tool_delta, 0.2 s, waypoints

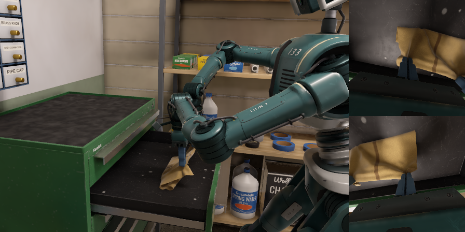R 91 408 1089, 7 100 -1, 18 0 98, 2. L 41 419 934, 6 100 -2, 20 1 98, 2. Base. Camera 1265, 1 26 96, 100 -3 0

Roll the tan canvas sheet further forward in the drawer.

R483500528499501500504 L486500522500500500502 B501500500
